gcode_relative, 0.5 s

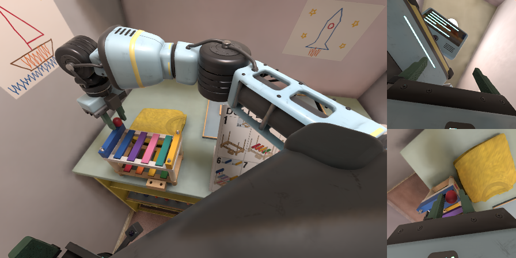R 582 4 179, 0 0 -100, 52 -85 0, 36. L 225 92 306, 0 -20 98, 77 63 13, 110. Base. Head -30 50. Camera 162 -39 547, 56 -32 -76, -50 -87 0

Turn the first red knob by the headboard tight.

T1 G91 G1 X-0.1 Y0.0 Z0.3 A-0.1 B0.0 C62.7 S35.9
